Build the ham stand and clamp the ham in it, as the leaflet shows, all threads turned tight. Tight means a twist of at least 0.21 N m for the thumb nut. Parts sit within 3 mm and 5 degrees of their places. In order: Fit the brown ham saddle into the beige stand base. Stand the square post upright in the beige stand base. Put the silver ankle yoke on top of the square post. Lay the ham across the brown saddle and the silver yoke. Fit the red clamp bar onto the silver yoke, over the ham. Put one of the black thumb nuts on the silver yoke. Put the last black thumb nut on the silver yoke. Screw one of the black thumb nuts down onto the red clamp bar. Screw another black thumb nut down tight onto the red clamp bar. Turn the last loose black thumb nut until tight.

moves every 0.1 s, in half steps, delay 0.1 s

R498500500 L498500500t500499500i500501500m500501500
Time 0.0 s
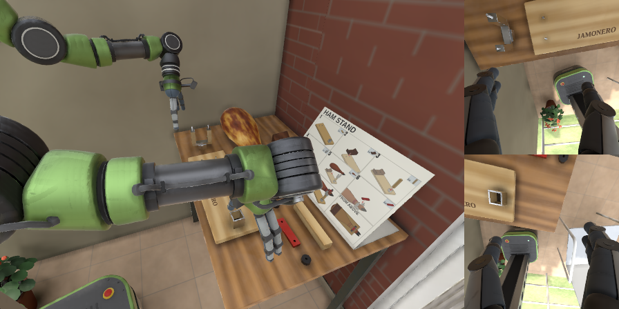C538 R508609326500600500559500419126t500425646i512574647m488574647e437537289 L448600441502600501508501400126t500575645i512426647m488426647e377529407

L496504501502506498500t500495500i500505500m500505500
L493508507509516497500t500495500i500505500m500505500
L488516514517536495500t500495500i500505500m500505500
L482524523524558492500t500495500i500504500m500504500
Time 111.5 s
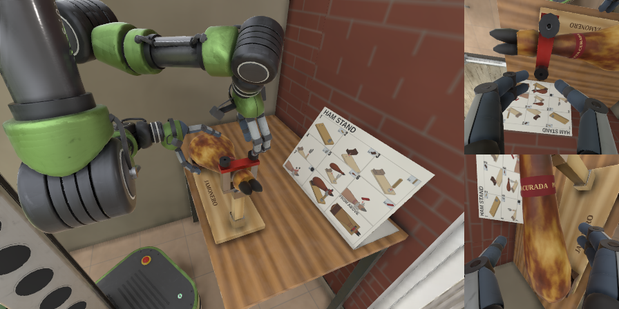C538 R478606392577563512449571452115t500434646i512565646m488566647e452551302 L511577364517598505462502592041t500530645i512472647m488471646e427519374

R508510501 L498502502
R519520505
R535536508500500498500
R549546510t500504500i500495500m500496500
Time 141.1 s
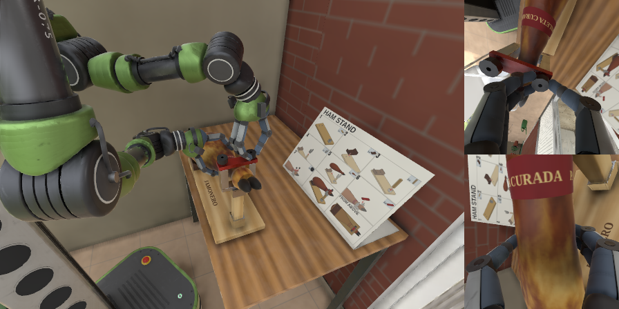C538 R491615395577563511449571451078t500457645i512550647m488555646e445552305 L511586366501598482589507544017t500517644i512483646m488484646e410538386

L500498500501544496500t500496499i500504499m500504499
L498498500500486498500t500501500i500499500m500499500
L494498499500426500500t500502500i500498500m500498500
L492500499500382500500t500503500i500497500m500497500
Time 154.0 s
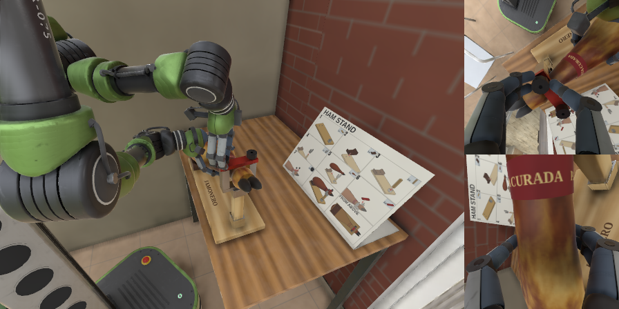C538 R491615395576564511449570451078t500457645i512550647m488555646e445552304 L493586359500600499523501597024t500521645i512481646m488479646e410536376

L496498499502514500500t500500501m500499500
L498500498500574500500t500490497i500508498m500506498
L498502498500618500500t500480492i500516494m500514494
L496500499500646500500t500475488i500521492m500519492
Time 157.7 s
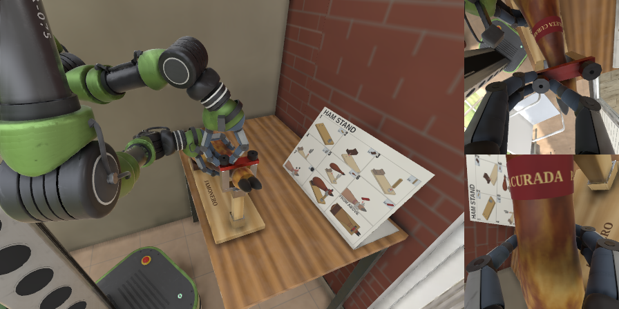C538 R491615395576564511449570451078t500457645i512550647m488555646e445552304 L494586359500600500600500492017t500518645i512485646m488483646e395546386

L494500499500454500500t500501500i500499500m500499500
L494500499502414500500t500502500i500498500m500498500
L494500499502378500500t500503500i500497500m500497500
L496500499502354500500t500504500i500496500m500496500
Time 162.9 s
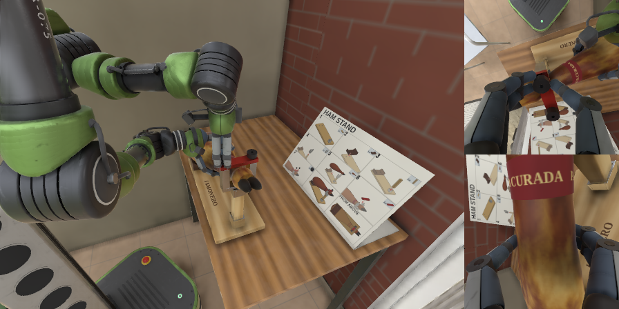C538 R491615395576564511449570451078t500457645i512550647m488555646e445552304 L493586360500600500502500600022t500522646i512483647m488482647e413533375

L496500497498618500500t500484494i500512496m500514495
L496500499500646500500t500488496i500509497m500512496
L498498500500658498500t500492497i500506498m500509497
L498498500501662496500t500491497i500507498
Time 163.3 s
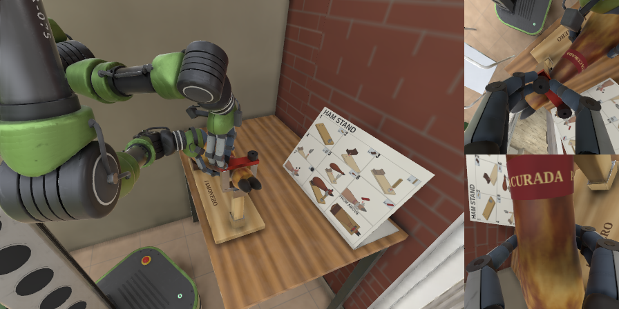C538 R491615395576564511449570451078t500457645i512550647m488555646e445552304 L493586359499600499550502587018t500519645i512485646m488483647e406539378

L498498498501658496500i500508497m500510496
L500498498501634496500t500489496m500511496
L500498498499600496500t500492497i500506498m500508497
L500498500499542496500t500497499i500502499m500503499
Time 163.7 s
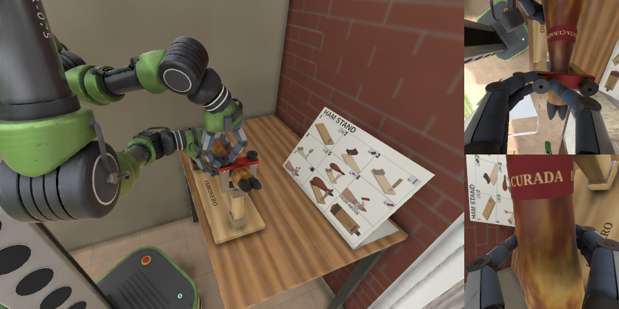C538 R491615395576564511449570451078t500457645i512550647m488555646e445552304 L493586359498600500598502520018t500519645i512485646m488483647e397545384

L498498500500486498500t500501500i500499500m500499500
L496498499500426500500t500502500i500498500m500498500
L494500499500384500500t500503500i500496500m500497500
L496500499500356500500t500504500i500496500m500496500
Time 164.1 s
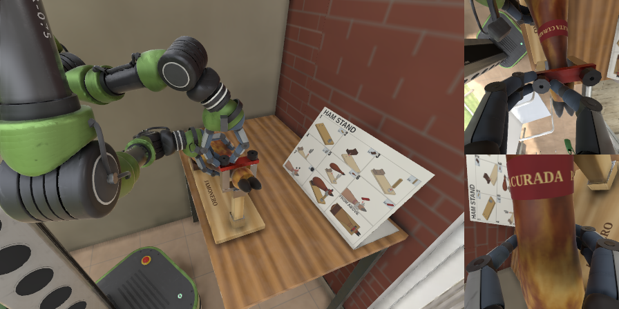C538 R491615395576564511449570451078t500457645i512550647m488555646e445552304 L493586359499600500599501513021t500521645i512484646m488481647e396546385

L498500500502342498500
L498498500504338499500t500501500i500496500m500496500
L498498500504342499500t500497501i500503501m500505500
L498498500504364499500
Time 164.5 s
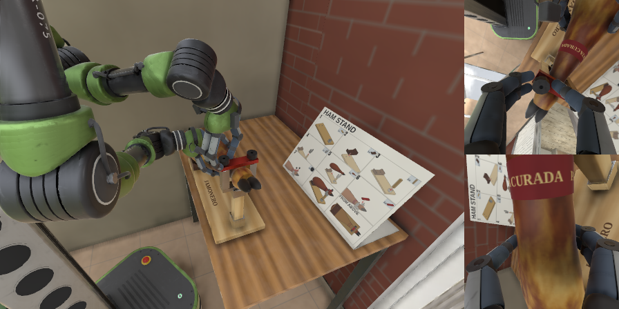C538 R491615395576563511449570451078t500457645i512550647m488555646e445552304 L493586359499600498560502580029t500525645i512480646m488477647e404540379

L496498501504396499500t500496500i500504500
L496498501504436501500t500498499i500501499m500502499
L496500501502468500500t500494498i500504498m500505498
L496500499t500489496i500508497m500509496
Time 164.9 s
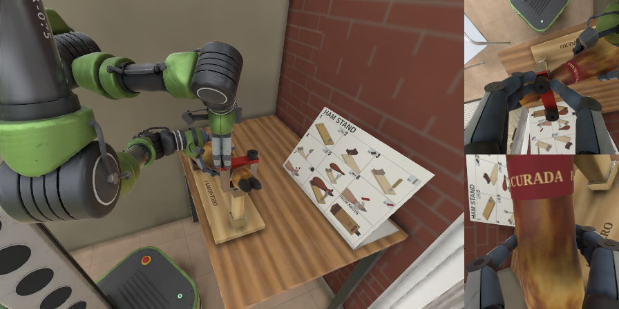C538 R491615395576564511449570451078t500457645i512550647m488555646e445552304 L493586360500600500500500600022t500521645i512483646m488482647e413533375

L496500499500496500500t500484494i500512496m500514495
Lt500483493i500513495m500516494
Lt500488496i500508497m500512496
L496500497500504500500t500490497i500507498
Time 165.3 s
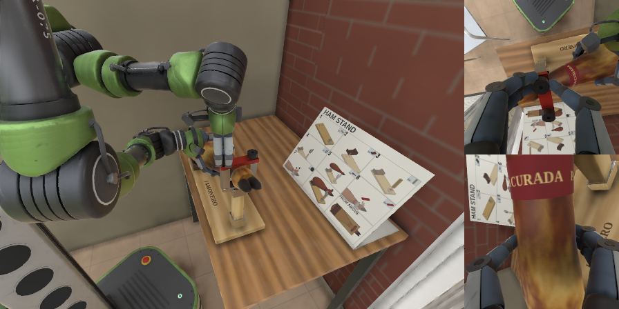C538 R491615395576564511449570451078t500457645i512550647m488555646e445552304 L493586360500600500494500600017t500518644i512486645m488483646e414532375

L496500497500520500500i500506498m500511497
L496500497500546500500t500490497
L498500498498586500500m500510497
L498500498498622500500t500491497i500506498
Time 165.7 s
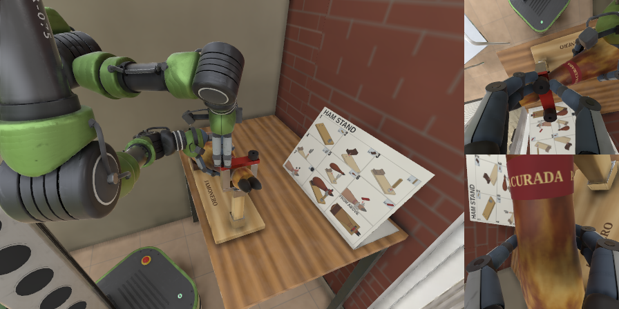C538 R491615395576564511449570451078t500457645i512550647m488555646e445552304 L493586360499600500508500600017t500519645i512486645m488483647e413533375

L498500500500646498500t500492497i500505498m500509497
L496500499501658496500t500491497i500506498
L496500499501662496500t500490497i500507498m500510497
L498498500501658496500t500489496i500508497m500511496
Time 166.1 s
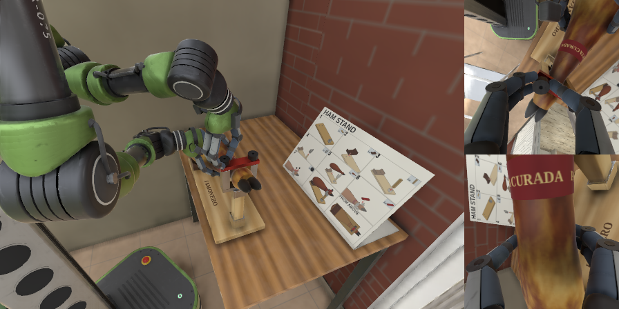C538 R491615395576564511449570451078t500457645i512550647m488555646e445552304 L493586359498600499575502566018t500519645i512486646m488483647e403541380

L500498498501634496500m500512496
L500498498501600496500t500491497i500506498m500509497
L500498498501542496500t500497499i500502499m500503499
L498498500500486498500t500501500i500499500m500499500
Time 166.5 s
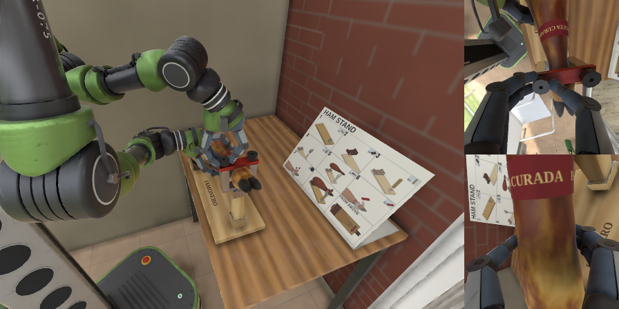C538 R491615395576564511448570451078t500457645i512550647m488555646e445552304 L493586359499600500600501502018t500519645i512486646m488483647e396546385

L496500499500426500500t500502500i500498500m500498500
L494500499500382500500t500503500i500497500m500497500
L496500499500356500500t500504500i500496500m500496500
L498500502502342498500i500496500
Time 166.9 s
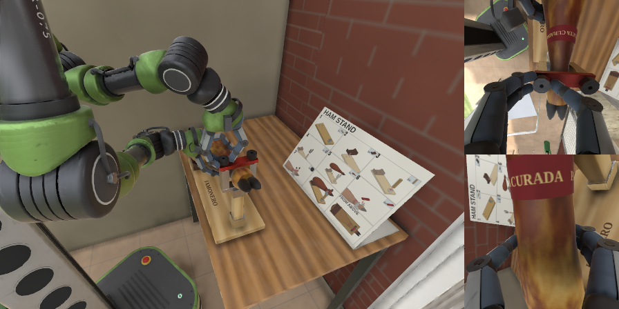C538 R491615395576563511449570451078t500457645i512550647m488555646e445552304 L493586359498600499592502538024t500522645i512483646m488480647e397545384

L498498502502338498500
L498498500504342499500t500497501i500502501m500505500
L498498500504366499500
L498498500504400499500t500496501
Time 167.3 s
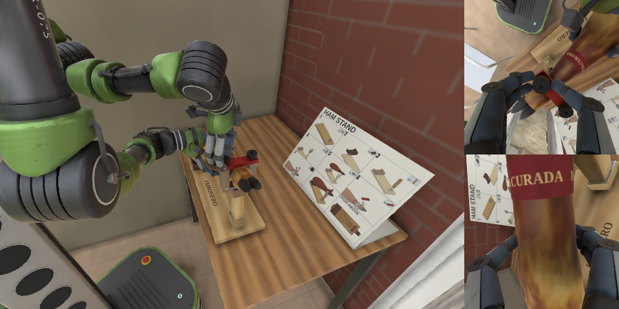C538 R491615395576563511449570451078t500457645i512550647m488555646e445552304 L493586359499600499531502595026t500523645i512481646m488479647e407538378

L496498501504456501500t500499500i500501500
L496498499502512500500t500492497i500506498m500507498
L496500499500572500500t500486494i500511496m500512495
L496500497498618500500t500485494i500511496m500513495
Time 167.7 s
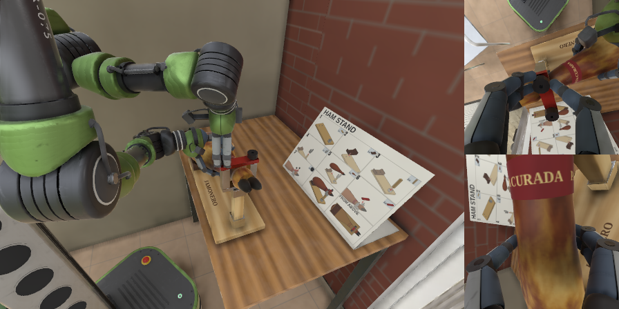C538 R491615395576564511449570451078t500457645i512550647m488555646e445552304 L493586360500600500509500600020t500520645i512484646m488483647e413533375

L498500500500646500500t500487495
L498498500500658498500t500492498i500506498m500509497
L498498500501662496500t500491497i500507498m500510497
L498498498501658496500t500489496i500508497m500511496
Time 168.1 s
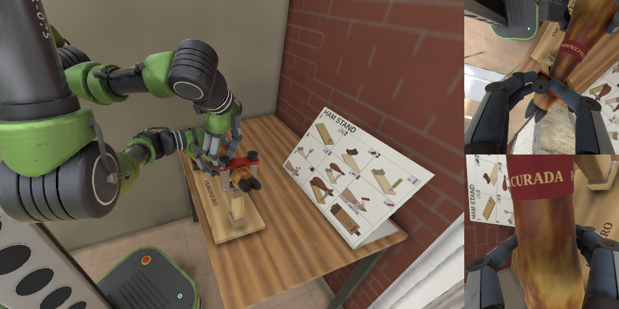C538 R491615395576564511449570451078t500457645i512550647m488555646e445552304 L493586359498600499575502566018t500519645i512485646m488483647e403541379

L498498498501634496500t500487496i500509497m500512496
L500498498499600496500t500491497i500507498m500509497
L500498500499542496500t500497499i500502499m500503499
L498498500500486498500t500501500i500499500m500499500
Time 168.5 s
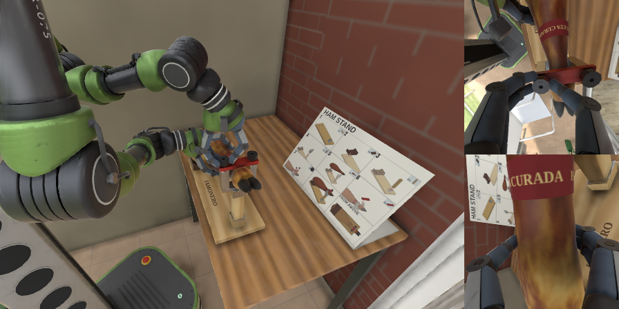C538 R491615395576564511449570451078t500457645i512550647m488555646e445552304 L493586359499600500600501502018t500519645i512485646m488483647e396546385

L496498499500426500500t500502500i500498500m500498500
L494500499500384500500t500503500i500497500m500497500
L496500499500356500500t500504500i500496500m500496500
L498500500502342498500
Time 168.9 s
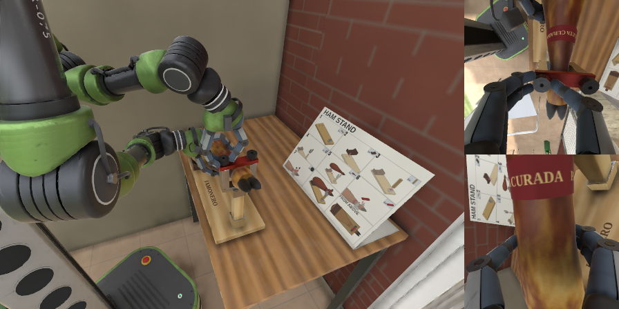C538 R491615395576563511449570451078t500457645i512550647m488555646e445552304 L493586359498600499592502538024t500523645i512482646m488480647e397545384

L498498500504338499500i500495500m500496500
L498498500504342499500t500496500i500503500m500505499
L496498501504366499500
L496498501504400499500
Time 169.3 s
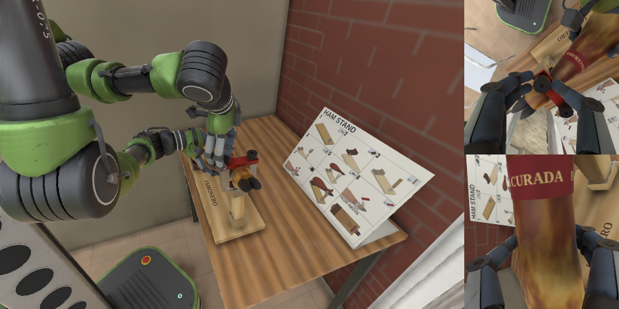C538 R491615395576564511449570451078t500457645i512550647m488555646e445552304 L493586359499600499531501595026t500523645i512480646m488479647e407538377

L496498501504456501500t500496500m500503500
L498500500502512500500t500492497i500506498m500506498
L498500498500572500500t500483493i500513495m500513495
L498500498498618500500t500479490i500517493m500518493
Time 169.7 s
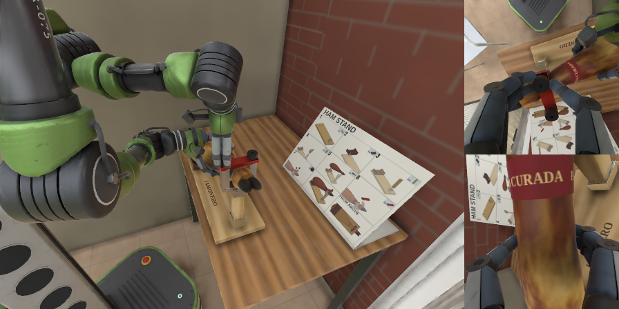C538 R491615395576564511449570451078t500457645i512550647m488555646e445552304 L493586360500600500509500600020t500519645i512483646m488482646e412534375

L496500499500646500500t500481492m500516494
L496498499500658498500m500517494
L496498499501662496500
L498498498501658496500
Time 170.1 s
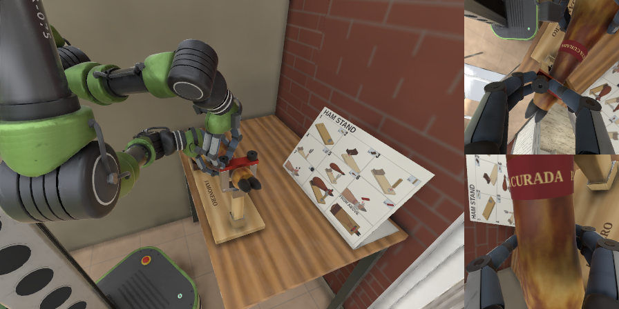C538 R491615395576564511449570451078t500457645i512550647m488555646e445552304 L493586359498600499575502566017t500518644i512484646m488483646e403541379

R494492497 L500496498499634496500
L500496498499600496500t500487495i500512496m500512496
L500496500499542496500t500495499i500504499m500504499
L498498500501486496500t500501500i500499500m500499500
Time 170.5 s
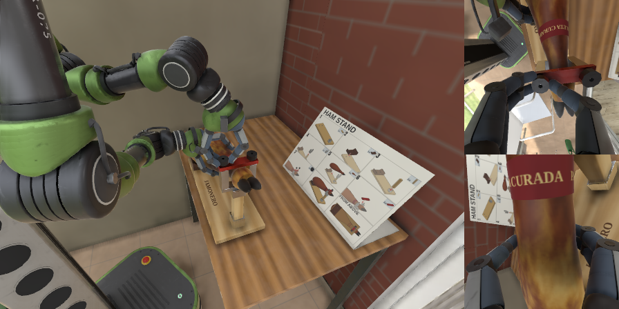C538 R491615395576564511449570451078t500457645i512550647m488555646e445552304 L493586359499600500600501502018t500519644i512484646m488483646e396546385

L496500499500426498500t500502500i500498500m500498500
L494500499500384500500t500502500i500497500m500497500
L496500499500356500500t500502500i500497500m500497500
L498500500502342500500
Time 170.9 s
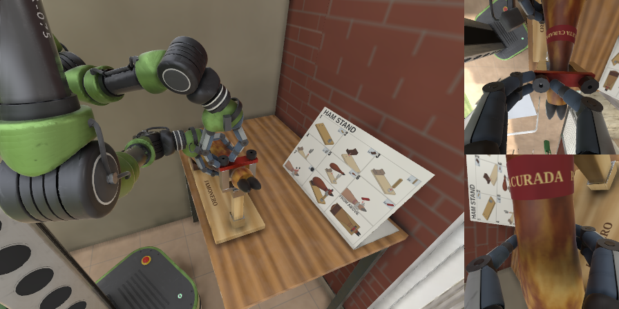C538 R491615395576563511449570451078t500457645i512550647m488555646e445552304 L493586359499600499592501538024t500522645i512481646m488480647e397545384

L498500500504338499500
L498498500504342499500t500498501i500503500m500504500
L498498500504366499500t500497501
L498496502504400499500t500496500
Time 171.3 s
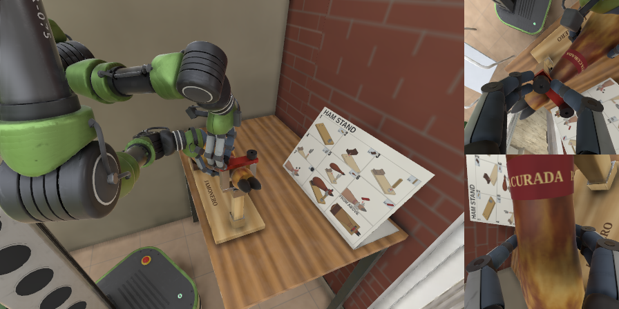C538 R491615395576564511449570451078t500457645i512550647m488555646e445552304 L493586359499600499531501595024t500522645i512481646m488480647e407538377

L496498501502456500500t500496499i500503499m500504499
L496498499502512500500t500487495i500510497m500511496
L496500497500572500500t500480491i500516494m500517493
L496500497500618500500t500482492i500514495
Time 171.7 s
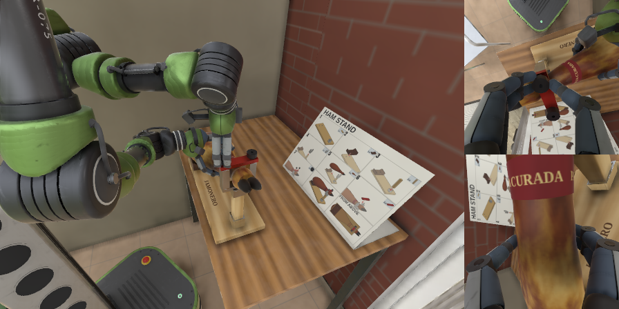C538 R491615395576564511449570451078t500457645i512550647m488555646e445552304 L493586360500600500509500600018t500518645i512484646m488483646e412534375

L496500499500646500500t500484494m500514495
L498498500500658498500t500486494i500512495
L498498500500662498500t500486495i500512496
L498498498499658496500i500511496m500513495
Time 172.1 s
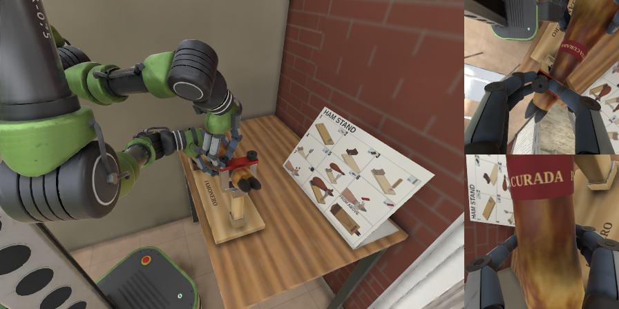C538 R491615395576564511449570451078t500457645i512550647m488555646e445552304 L493586359498600500575502566017t500518644i512484646m488483646e403541379

L500496498499634496500t500487495
L500496498499604494500
L500496498499564496500m500512496
Lt500488496
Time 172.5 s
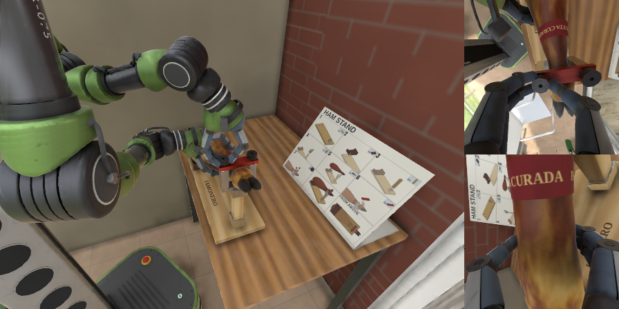C538 R491615395576564511449570451078t500457645i512550647m488555646e445552304 L493586359499600500600501501017t500518644i512484646m488483646e396546385

Li500510497
L496498499500504498500
hold
Lt500488496i500508497m500510497
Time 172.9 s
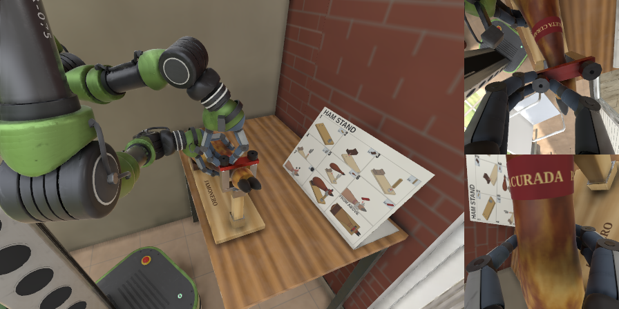C538 R491615395576564511449570451078t500457645i512550647m488555646e445552304 L494586359500600500600500492017t500518645i512485646m488484646e395546386

L496498497500496500500t500492497i500506498m500507498
L496498497500478500500t500497499i500502499m500503499
L496500497500454500500t500501500i500499500m500499500
L496500499500414500500t500502500i500498500m500498500
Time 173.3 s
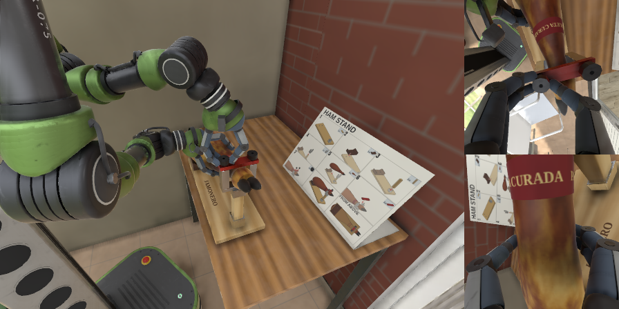C538 R491615395576564511449570451078t500457645i512550647m488555646e445552304 L494586359500600500600500497019t500519645i512484646m488483647e395546386

L494500499500380500500t500503500i500497500m500497500
L496500499502354500500t500504500i500496500m500496500
L498500500502342498500t500504500i500494500m500495500
L498500500502338498500
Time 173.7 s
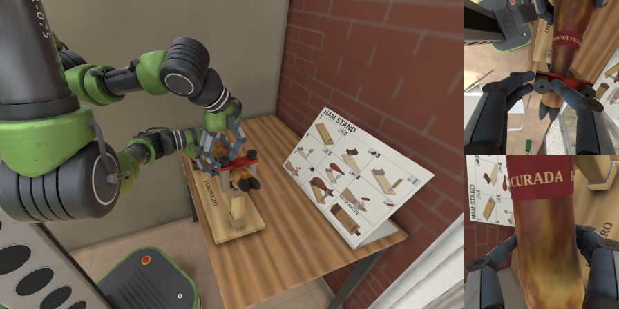C538 R491615395576563511449570451078t500457645i512550647m488555646e445552304 L493586359498600499582502557026t500524645i512481646m488479647e399544382

L498498500504342499500t500496500i500504500m500505500
L496498501504364499500t500496500i500504500m500505500
L496496501504400501500t500496500i500504500m500506500
L496498501502456500500t500496500i500502500
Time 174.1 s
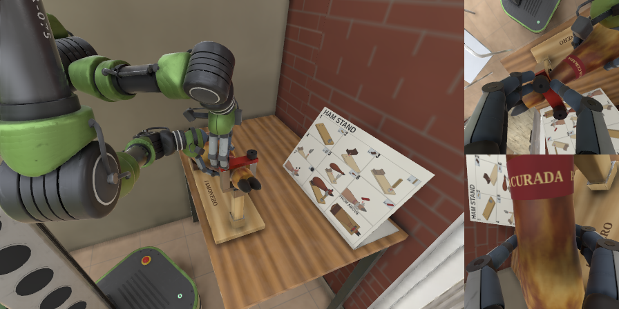C538 R491615395576564511449570451078t500457645i512550647m488555646e445552304 L493586359500600499515501599023t500522645i512481646m488481647e410536376

L498500500500514500500t500495498i500504499m500505498
L498500498500574500500t500489496i500508497m500509496
L496500497500618500500t500491496
L496500497500644498500t500491497i500507498m500509497
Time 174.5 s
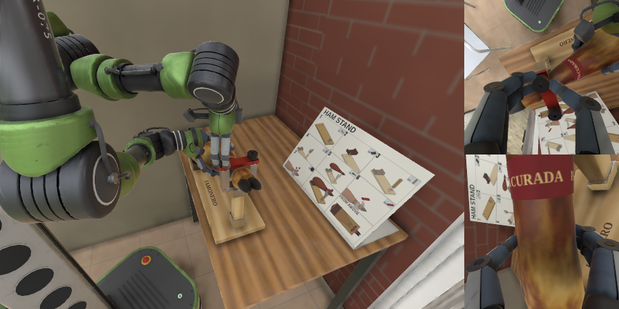C538 R491615395576564511449570451078t500457645i512550647m488555646e445552304 L493586359499600499523501597018t500519644i512484646m488483646e411535376

L496498499500656498500t500489496i500508497m500510496
L498498500500662498500t500487495i500510497m500512496
L498498500501658496500t500485494i500511496m500513495
L500498498499634496500t500484493i500512495m500515494
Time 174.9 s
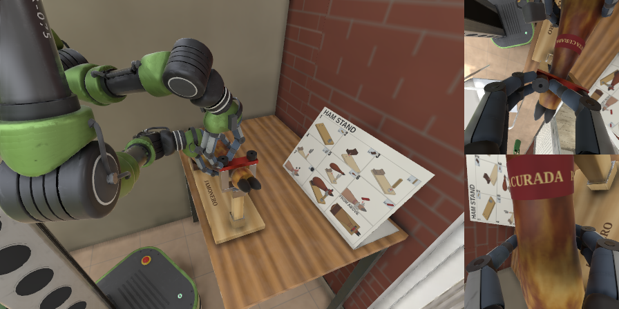C538 R491615395576564511449570451078t500457645i512550647m488555646e445552304 L493586359498600500588502548017t500518644i512484646m488483646e400543381

L500496498499600494500t500488495i500509497m500511496
L500496498499544496500t500496499i500503499m500504499
L498498500500488498500t500501500i500499500m500499500
L496498499500428500500t500502500i500498500m500498500
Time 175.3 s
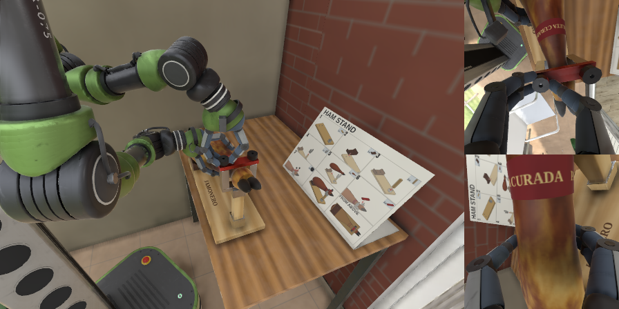C538 R491615395576564511449570451078t500457645i512550647m488555646e445552304 L494586359500600500600500500018t500519644i512484646m488483646e395546386

L494500499500382500500t500503500i500497500m500497500
L496500499500354498500t500503500i500497500m500497500
L498500500502342498500i500497500
L498498500502338498500
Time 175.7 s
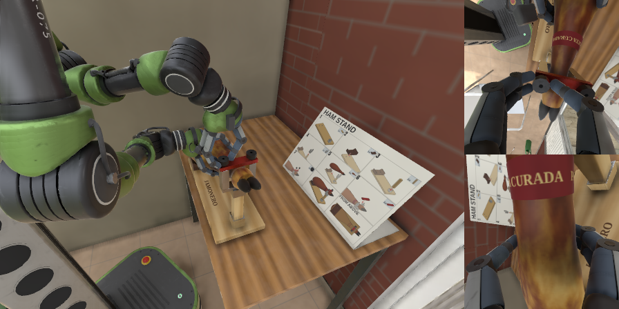C538 R491615395576563511449570451078t500457645i512550647m488555646e445552304 L493586359498600499582502557025t500522644i512481646m488480646e399544382

L498498500504342499500t500498501i500503501m500504500
L498498500504364499500i500503501
L496498501504400501500t500497501
L496498501502456500500i500501500m500501500
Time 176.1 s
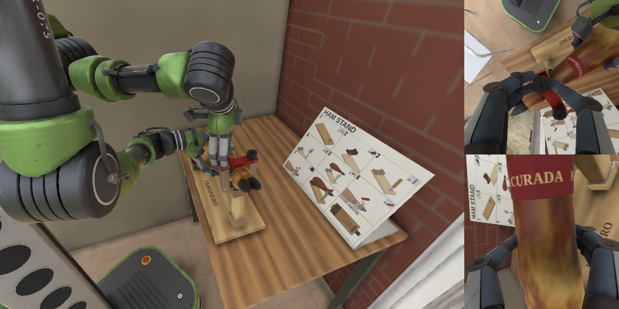C538 R491615395576564511449570451078t500457645i512550647m488555646e445552304 L493586359500600499515501599023t500521645i512482647m488481647e410536376

L496500499502514500500t500492497i500507498m500507498
L498500498500574500500t500485493i500512495m500513495
L498500498500618500500t500490496i500508497m500510496
L496500499500644498500t500489496i500509497m500512496
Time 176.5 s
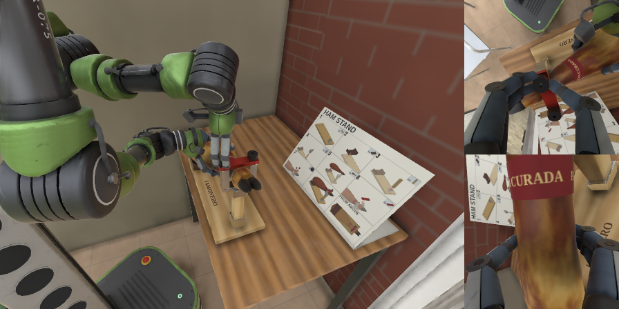C538 R491615395576564511449570451078t500457645i512550647m488555646e445552304 L493586359499600499523501597017t500518644i512485646m488483646e411535376

L496498499500656498500t500490497m500511497
L496498499500662498500t500488496i500510497m500512496
L498498498501658496500t500486495i500511496m500513495
L500498498499634496500t500485494i500511496m500514495
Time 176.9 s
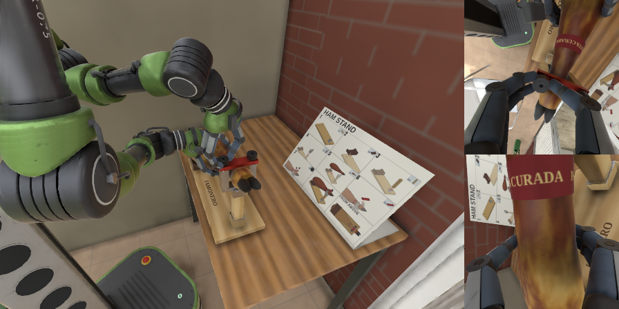C538 R491615395576564511449570451078t500457645i512550647m488555646e445552304 L493586359498600500588502548017t500519644i512485646m488483646e400543381

L500496498499600494500t500489496i500508497m500510496
L500496500499544496500t500496499i500503499m500503499
R494492497500500502500 L498498500500488498500t500501500i500499500m500499500
L496500499500428500500t500502500i500498500m500498500
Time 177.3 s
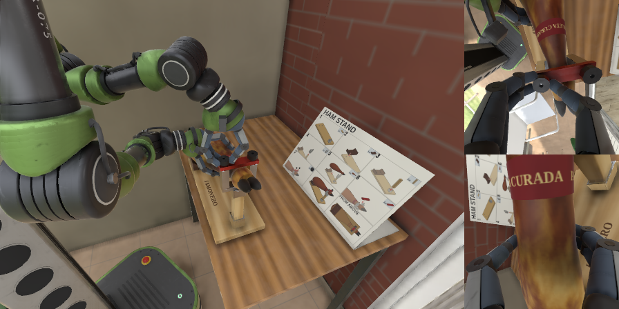C538 R491615395576564511449570451078t500457645i512550647m488555646e445552304 L493586359500600500600500500019t500520645i512485646m488483647e395546386

L494500499500382500500t500503500i500497500m500497500
L496500499500354500500t500504500i500496500m500496500
L498500500502342498500
L498498500504338499500
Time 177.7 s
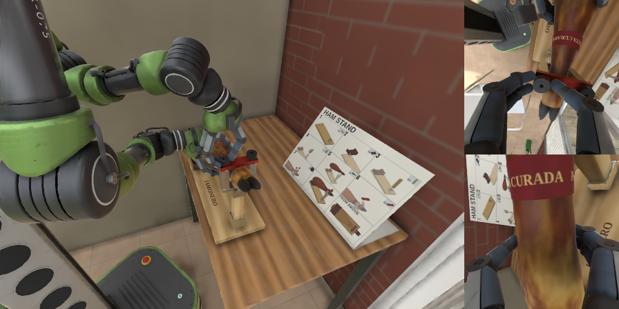C538 R491615395576564511449570451078t500457645i512550647m488555646e445552304 L493586359498600499582502557026t500524645i512481646m488479647e399544382

L498498500504342499500t500497501i500502501m500505500
L498498500504364499500
L498498502504400499500t500496500i500503500
L496498501502456500500t500499500m500501500
